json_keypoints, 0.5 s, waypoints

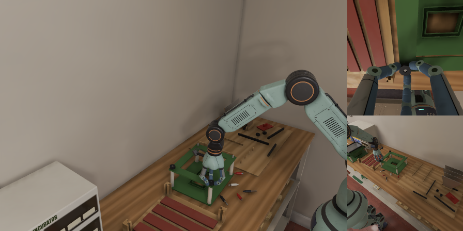R 500 160 952, 0 0 -100, -47 -88 0, 22, tips 0 -19 147, 18 8 146, -13 13 146. Base. Camera 64 1044 1739, 53 -73 -44, -80 -60 2
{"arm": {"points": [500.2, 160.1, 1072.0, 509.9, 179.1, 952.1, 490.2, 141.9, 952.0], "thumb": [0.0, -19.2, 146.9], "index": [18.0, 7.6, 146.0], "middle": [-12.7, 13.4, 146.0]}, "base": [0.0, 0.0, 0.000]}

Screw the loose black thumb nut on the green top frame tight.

{"arm": {"points": [501.1, 159.8, 1072.3, 515.0, 185.8, 952.3, 487.1, 134.4, 952.3], "thumb": [0.0, -27.7, 146.4], "index": [24.2, 12.6, 146.2], "middle": [-23.8, 14.8, 145.9]}, "base": [0.0, 0.2, 0.000]}
